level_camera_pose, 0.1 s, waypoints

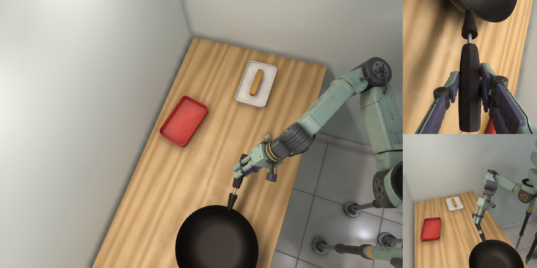R -5 989 212, -62 76 -21, -78 -62 6, 29. Base. Camera 1117, -14 93 34, 99 15 0
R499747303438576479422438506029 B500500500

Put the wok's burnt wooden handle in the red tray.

R506740321439576480422438505000 B499500500
